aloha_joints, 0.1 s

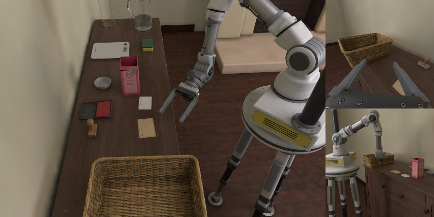R joints 6 58 22 127 93 53 -1, 327 316 956, -9 94 -32, 100 7 -5, 80. Torso joints 380. Camera -111 884 1686, 46 -55 -70, -76 -65 0
[0.113, 1.019, 0.383, 2.211, 1.618, 0.925, -0.019, 1.00, 0.380]

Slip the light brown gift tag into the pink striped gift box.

[0.084, 1.031, 0.439, 2.079, 1.385, 0.670, 0.313, 1.00, 0.380]
